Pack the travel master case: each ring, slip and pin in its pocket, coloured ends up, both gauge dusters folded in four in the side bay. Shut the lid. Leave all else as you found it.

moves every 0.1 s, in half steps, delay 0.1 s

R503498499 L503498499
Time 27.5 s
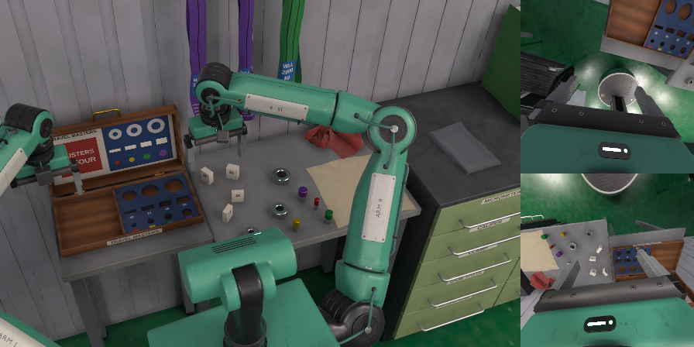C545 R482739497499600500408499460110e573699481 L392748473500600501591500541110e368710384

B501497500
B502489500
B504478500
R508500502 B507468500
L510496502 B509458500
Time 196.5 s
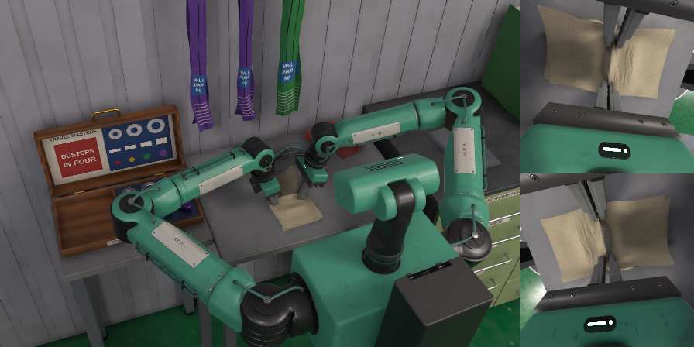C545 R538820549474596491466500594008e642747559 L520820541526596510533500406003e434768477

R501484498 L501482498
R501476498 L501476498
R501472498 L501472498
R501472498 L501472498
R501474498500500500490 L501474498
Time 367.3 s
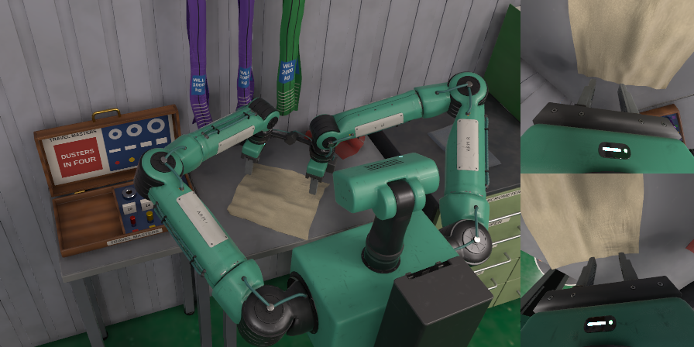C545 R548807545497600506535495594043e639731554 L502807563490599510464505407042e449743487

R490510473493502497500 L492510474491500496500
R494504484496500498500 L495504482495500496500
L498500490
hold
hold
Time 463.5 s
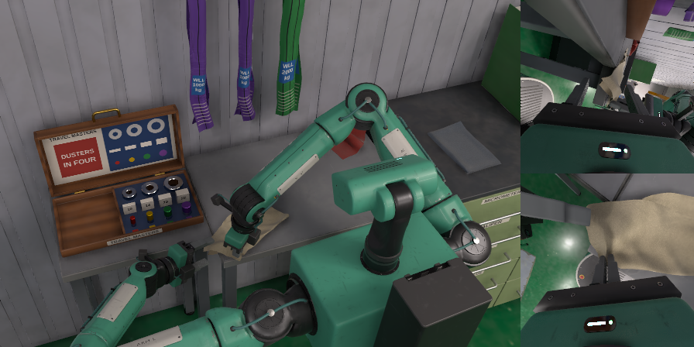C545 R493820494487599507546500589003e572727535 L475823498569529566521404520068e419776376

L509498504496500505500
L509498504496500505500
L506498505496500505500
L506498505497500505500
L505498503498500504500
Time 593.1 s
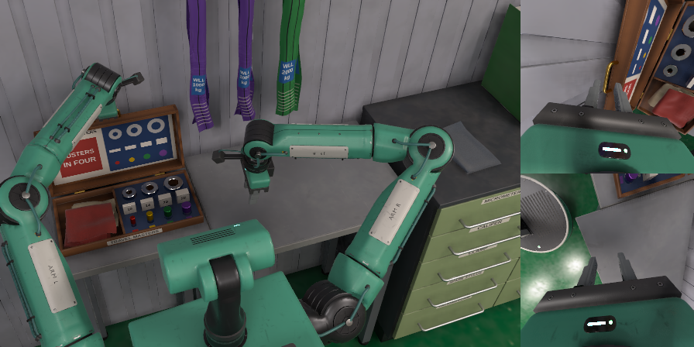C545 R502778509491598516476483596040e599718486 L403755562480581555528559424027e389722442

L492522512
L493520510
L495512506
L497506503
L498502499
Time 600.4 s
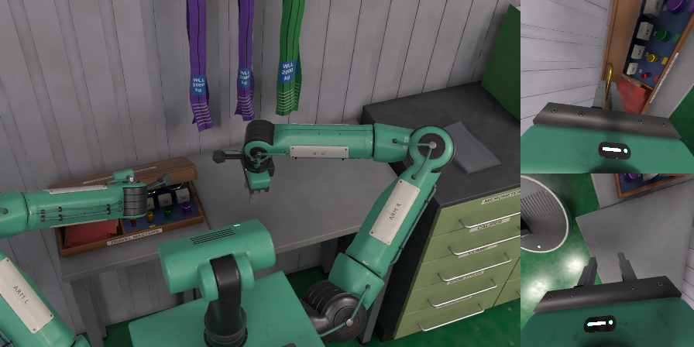C545 R502778509491598515476483596040e599718486 L421779512472559576521581445007e372708415

L506536472505500503500e503510517
L505538474505500503500e507510519
L505540476505500504500
L504540478505500504500
L503540479505500503500
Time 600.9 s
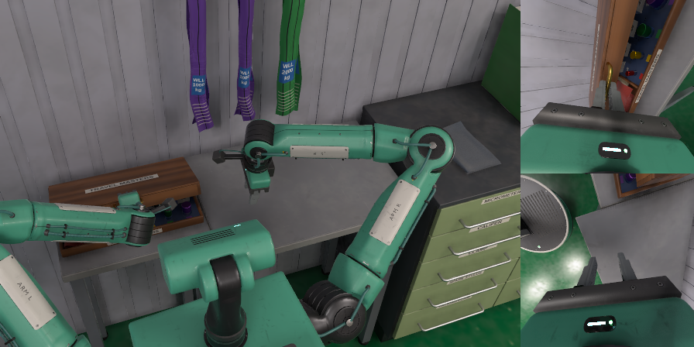C545 R502778509491598515476483596040e599718486 L424789505472554579519584449007e372711419

L503542479505500503500
L501540483505498504500
L500536485505498504500
L499526488
L499516493501500503500
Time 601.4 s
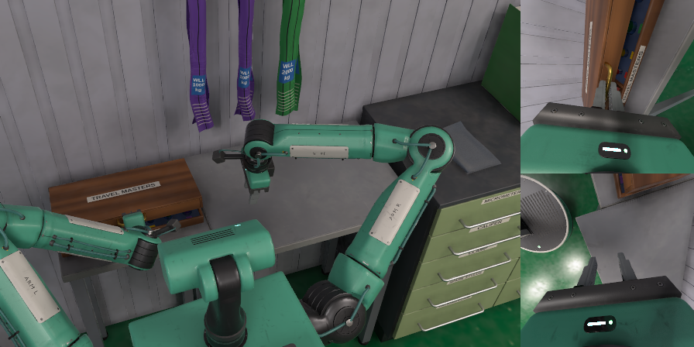C545 R502778509491598515476483596040e599718486 L425800501470549582518587454007e373718427

L498506495e506500507
hold
hold
hold
L497500497
hold
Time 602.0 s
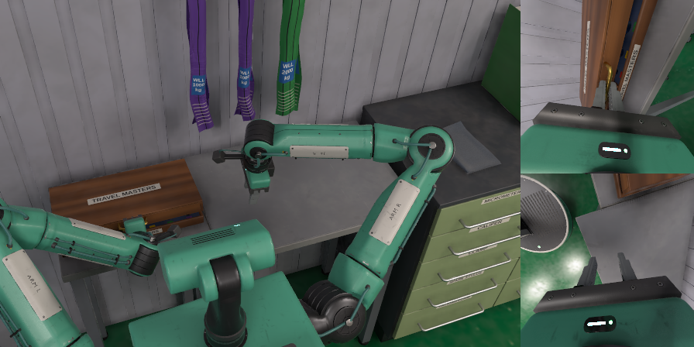C545 R502778509491598515476483596040e599718486 L425803501470549582517587455007e373719429

L498504495
L498506495
L498508495
L498508495
L498510495
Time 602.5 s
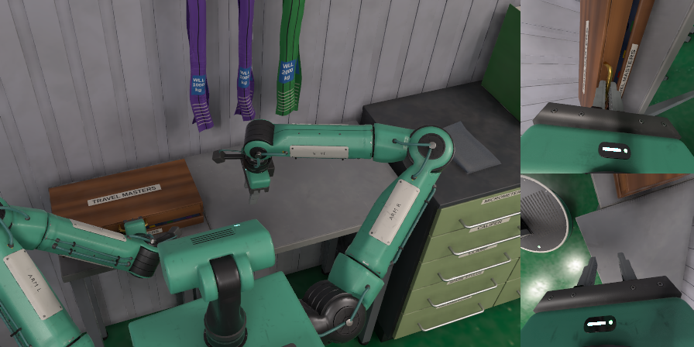C545 R502778509491598515476483596040e599718486 L426804500470549582517587455007e373721430

L498510495
L498508495
L498508495
L498508495
L498510495
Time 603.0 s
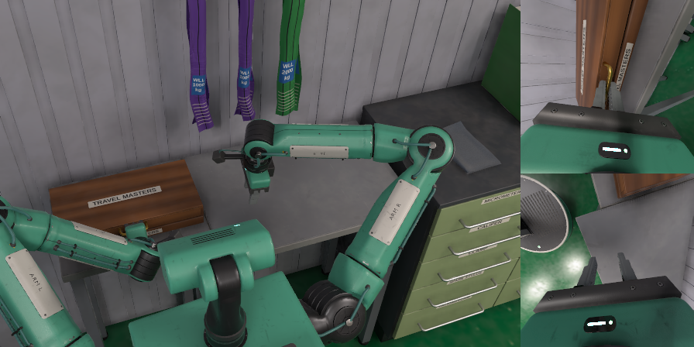C545 R502778509491598515476483596040e599718486 L426807500470549582517587455007e374723432

L498510495
L498510495499500502500
L499498497500500500500
L497498497
hold
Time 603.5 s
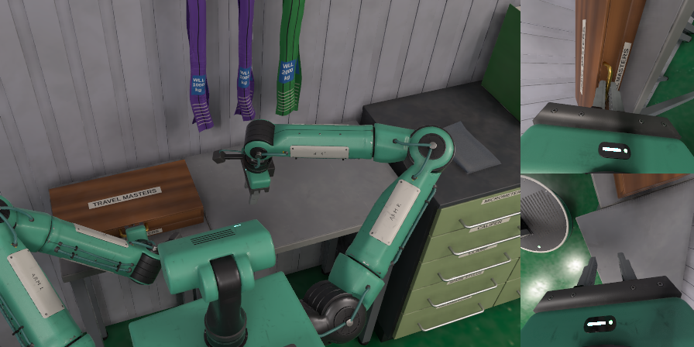C545 R502778509491598516476483596040e599718486 L426808500470548583517588456007e373724433

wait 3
L497500497497500501500
hold
L497502497
L497504497499500502500
L497506497
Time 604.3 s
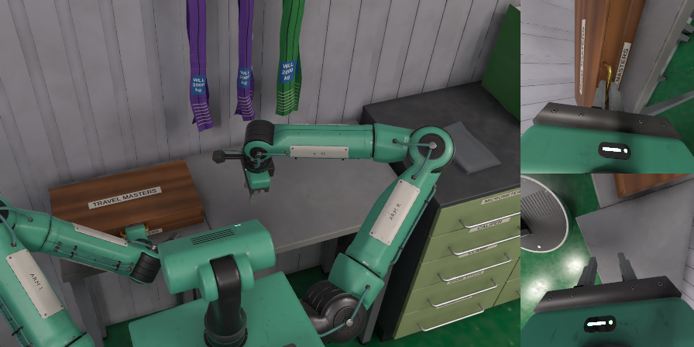C545 R502778509491598516476483596040e599718486 L426808500470548582517588455007e373724432

L497508497
L497510497
hold
hold
L497506497496500500520
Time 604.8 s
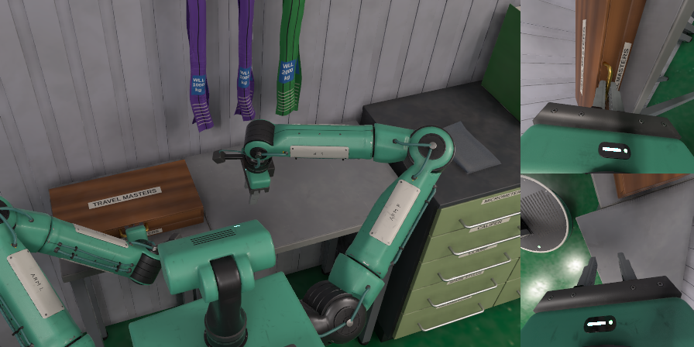C545 R502778509491598516476483596040e599718486 L426808500470547583517588456007e373724433

L497504497
L497498497
L499492497
hold
hold
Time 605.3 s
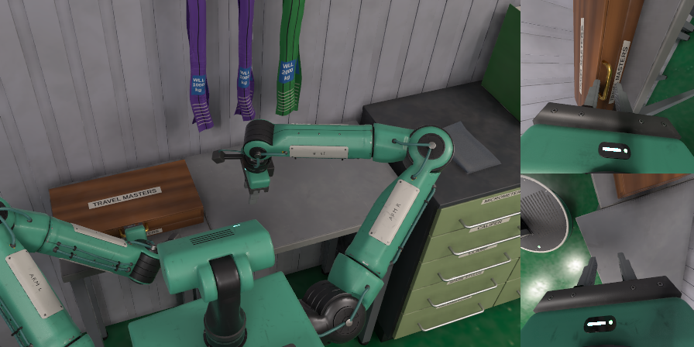C545 R502778509491598516476483596040e599718486 L425808499470549582517587454027e373724432

hold
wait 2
L502494492
L506490483
L509480471
L510472460496500498508e501472478
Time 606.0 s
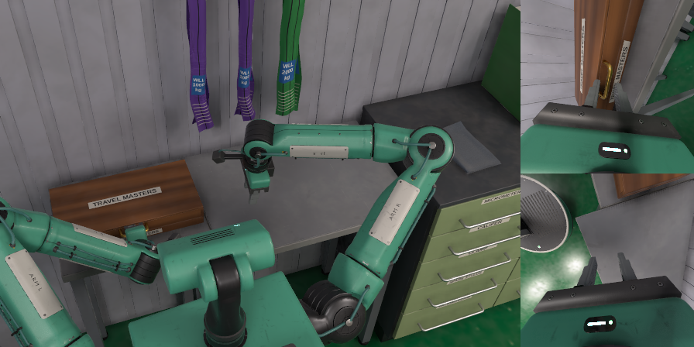C545 R502778509491598515476483596040e599718486 L426808498470549582517587454027e373723432

L502464461488500497500
L497460468481500493506
L493460472479500493500
L492460474479500493506
L492460474477500492500
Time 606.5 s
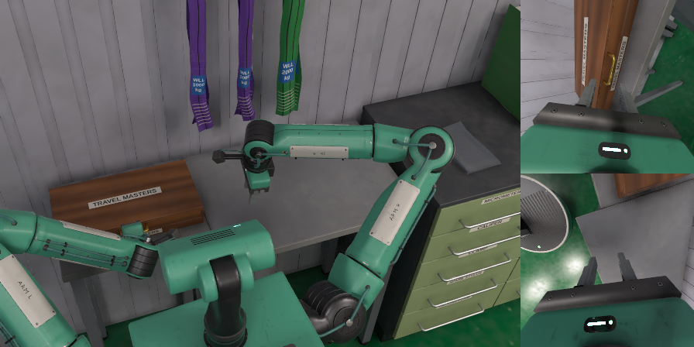C545 R502778509491598515476483596040e599718486 L427798489472559576520581444041e370714420

L492458474477500492505
L486460474479500493500
L478464472479500493504e479486442
L473466472477500492500e476492443
L471466473477500492504e475500444
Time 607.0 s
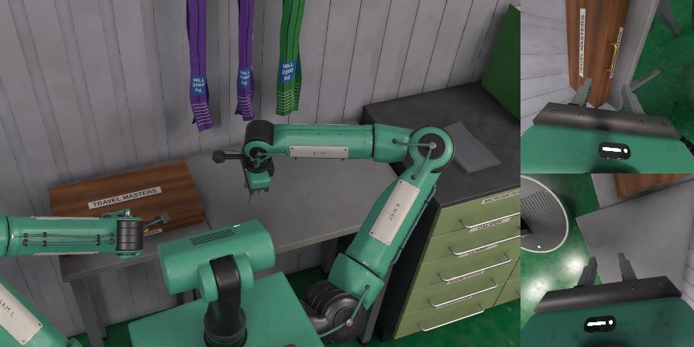C545 R502778509491598515476483596040e599718486 L423788483477575562526566430056e365708404

L469466472477500492500e474508451
L469466472479500493505e475512458
L471466473478500494500
L471466473478500494503
L472466474479500493500
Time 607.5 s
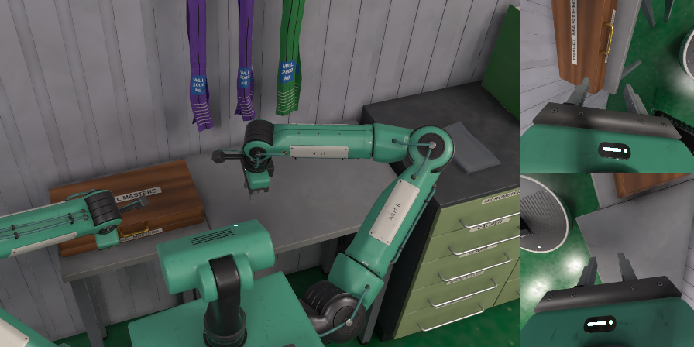C545 R502778509491598516476483596040e599718486 L415779476483588545530548418065e358709390

L476470476482500492500
L482478481486500496500
L488486488492498498500
hold
hold
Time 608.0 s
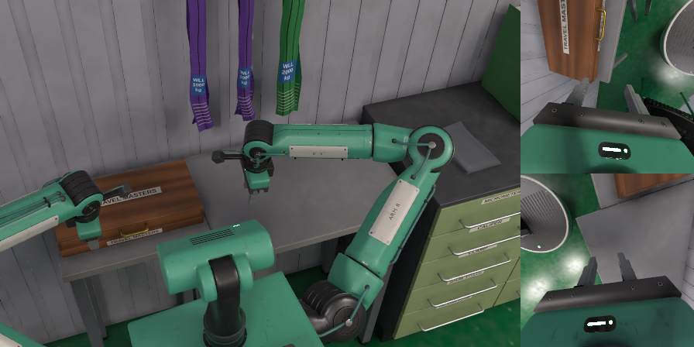C545 R502778509491598516476483596040e599718486 L409773470488594532532534412068e354712384

hold
hold
hold
L501500498
hold
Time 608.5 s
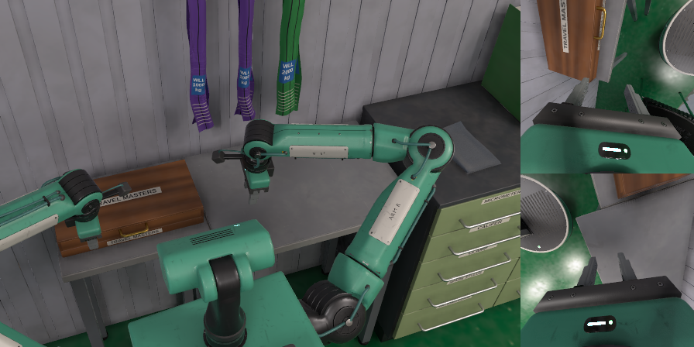C545 R502778509491598516476483596040e599718486 L409773470488594532532534412068e354712384

hold
hold
hold
hold
hold
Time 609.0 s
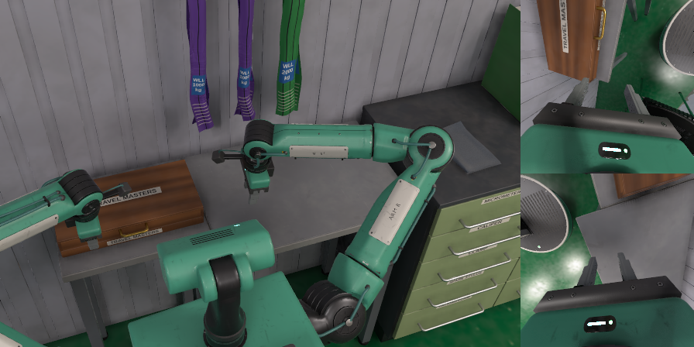C545 R502778509491598516476483596040e599718486 L409773471488594532532534412068e354712384

done
